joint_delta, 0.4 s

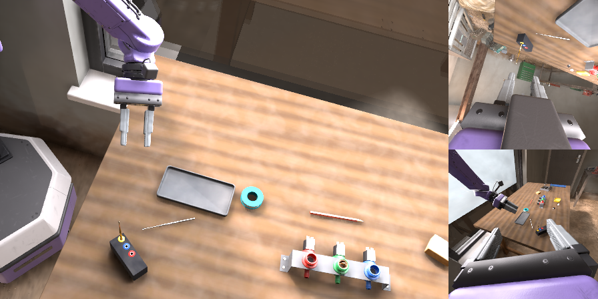R joints 142 70 56 143 81 19 14, 409 -38 330, 47 83 -31, 88 -45 14, 94. L joints 150 -11 -27 127 130 -79 69, 516 254 185, 66 -54 -53, 59 80 -10, 36. Torso joints 661. Camera 1015 -63 1102, -35 41 -84, 64 76 11

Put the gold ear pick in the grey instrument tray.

R500499500500499499501500 L370507620338439673402500
